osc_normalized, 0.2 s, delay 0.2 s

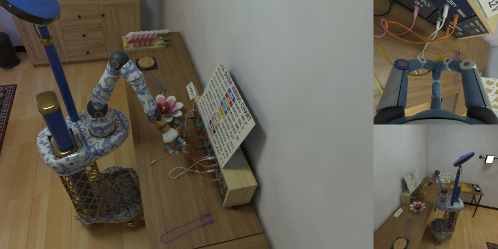R 378 -379 187, 36 -56 -74, -52 -78 34, 1, tips 0 -9 133, 5 3 130, -8 6 134. Base. Camera -140 -1165 1430, 38 56 -74, 86 -52 5

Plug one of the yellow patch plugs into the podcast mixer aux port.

[0.047, -0.015, -0.029, -0.013, -0.012, 0.228, 1.00, 0.000, 0.000, 0.000, 0.000, 0.000, 0.000, 0.000, 0.000, 0.000, 0.000, 0.000, 0.000]
